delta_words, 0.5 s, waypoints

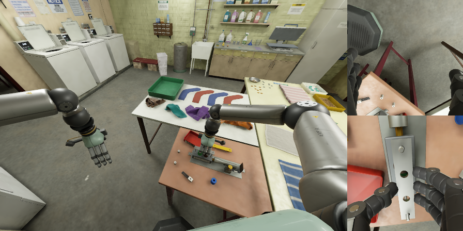R 202 683 399, -3 100 -6, -33 -6 -94, 20, tips 0 -19 144, 23 19 146, 0 19 146, -23 19 146. L -350 525 307, 0 100 1, -41 -1 91, 126, tips 0 76 145, 23 -74 147, 0 -74 147, -23 -74 147. Base. Camera 1657, 0 69 73, 100 0 0

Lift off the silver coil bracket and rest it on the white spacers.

R up 25 tipaway 0 close 14t500508497i500496499m500496498r500497499 L right 0 B500500500
